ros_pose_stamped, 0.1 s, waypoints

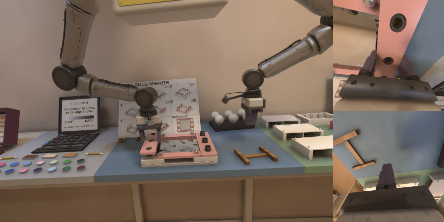R 147 -292 98, 0 1 -100, 100 0 0, 0. L 102 115 62, -1 0 -100, -1 100 0, 54. Base. Camera -645 -13 361, 97 7 -24, 6 -100 -8
right_pose: {position: {x: 0.1467, y: -0.2919, z: 0.0979}, orientation: {x: -0.707, y: -0.707, z: -0.002, w: 0.001}}
right_gripper: {position: 0.0000}
left_pose: {position: {x: 0.1018, y: 0.1153, z: 0.0624}, orientation: {x: 0.003, y: -1.000, z: -0.001, w: 0.004}}
left_gripper: {position: 0.0542}
base: {forward: 0.0000, left: 0.0000, turn_left: 0.000}

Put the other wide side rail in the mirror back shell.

right_pose: {position: {x: 0.1467, y: -0.2916, z: 0.0979}, orientation: {x: -0.707, y: -0.707, z: -0.002, w: 0.001}}
left_pose: {position: {x: 0.1018, y: 0.1153, z: 0.0574}, orientation: {x: 0.007, y: -1.000, z: 0.000, w: 0.004}}
left_gripper: {position: 0.0442}
base: {forward: 0.0000, left: -0.0001, turn_left: 0.000}
